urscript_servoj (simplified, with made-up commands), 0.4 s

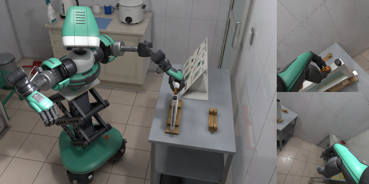R joints 132 56 -58 44 -104 107 155, 530 -521 1214, 0 0 -100, 97 25 0, 30, tips 15 25 125, 21 69 125, 4 69 126, -13 70 121, -27 72 109. L joints 112 24 -73 66 52 -96 64, 700 169 1055, 5 -1 -100, -86 -50 -4, 9, tips 14 -35 124, 24 -58 125, 6 -59 125, -10 -42 56, -22 -42 51. Torso joints 162. Base. Camera 1409 -936 2049, -53 59 -61, 75 66 -1
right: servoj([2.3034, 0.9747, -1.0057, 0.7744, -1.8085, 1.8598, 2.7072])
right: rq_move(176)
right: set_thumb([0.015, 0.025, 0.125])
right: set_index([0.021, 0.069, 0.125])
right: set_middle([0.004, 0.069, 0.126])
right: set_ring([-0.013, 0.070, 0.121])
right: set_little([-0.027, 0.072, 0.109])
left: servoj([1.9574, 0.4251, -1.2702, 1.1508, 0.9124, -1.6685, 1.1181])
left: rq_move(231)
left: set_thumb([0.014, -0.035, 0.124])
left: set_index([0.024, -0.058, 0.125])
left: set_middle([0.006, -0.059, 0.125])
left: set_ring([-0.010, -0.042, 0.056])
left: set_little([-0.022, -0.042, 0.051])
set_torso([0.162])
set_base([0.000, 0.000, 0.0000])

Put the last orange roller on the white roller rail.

right: rq_move(177)
right: set_index([0.021, 0.069, 0.126])
right: set_ring([-0.013, 0.069, 0.121])
left: servoj([1.9470, 0.4290, -1.2710, 1.1582, 0.9090, -1.6634, 1.1241])
left: rq_move(255)
left: set_thumb([0.016, -0.050, 0.119])
left: set_index([0.022, -0.049, 0.122])
left: set_middle([0.006, -0.051, 0.122])
left: set_little([-0.021, -0.041, 0.052])
